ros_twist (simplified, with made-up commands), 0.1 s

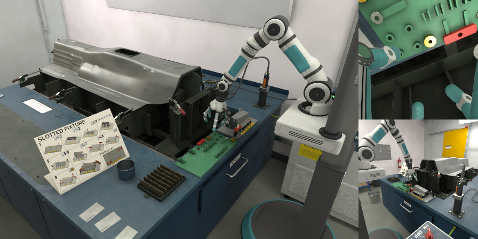R 576 69 138, 18 2 -98, 96 21 18, 81, tips 0 -49 147, 110 -36 132, 28 39 147, -29 39 147, -113 -36 129. Base. Camera -166 1357 996, 54 -68 -50, -78 -62 0

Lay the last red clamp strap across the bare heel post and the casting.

twist: {linear: {x: 0.036, y: 0.091, z: -0.020}, angular: {x: -0.21, y: 0.21, z: 1.15}}
gripper: {position: 0.082}
thumb: {thumb_x: 0.000, thumb_y: 0.000, thumb_z: 0.000}
index: {index_x: 0.000, index_y: 0.000, index_z: 0.000}
middle: {middle_x: 0.000, middle_y: 0.000, middle_z: 0.000}
ring: {ring_x: 0.000, ring_y: 0.000, ring_z: 0.000}
little: {little_x: 0.000, little_y: 0.000, little_z: 0.000}
cmd_vel: {linear: {x: 0.000, y: 0.000}, angular: {z: 0.00}}
